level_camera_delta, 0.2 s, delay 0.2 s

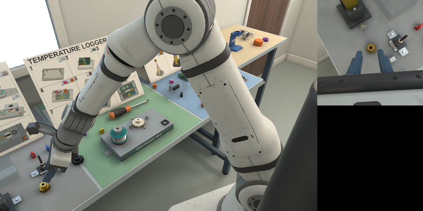R -330 571 435, -55 83 -14, -25 -1 97, 33. Camera 644, -1 60 80, 100 1 0

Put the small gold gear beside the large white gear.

R491516499500500500500
